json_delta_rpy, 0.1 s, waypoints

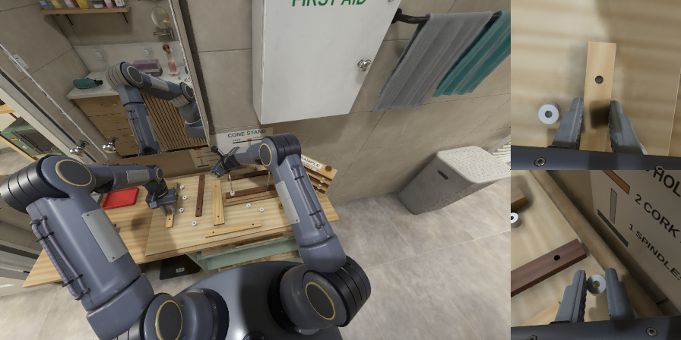R 658 89 57, 36 61 -71, 87 -50 1, 19. L 474 291 28, -21 0 -98, 0 100 0, 25. Base. Camera 50 -14 742, 63 -13 -76, -20 -98 0

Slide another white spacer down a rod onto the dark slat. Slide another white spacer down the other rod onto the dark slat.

{"right": {"position": {"x": -43.5, "y": -62.5, "z": 60.0}, "rotation": {"roll": 0.1, "pitch": 0.4, "yaw": 0.2}, "grip": 0.10}, "left": {"position": {"x": 0.5, "y": -0.4, "z": 0.9}, "rotation": {"roll": 0.3, "pitch": -0.2, "yaw": -0.2}, "grip": 0.15}, "base": {"forward": 0.4, "left": -0.5, "turn_left": 0.0}}
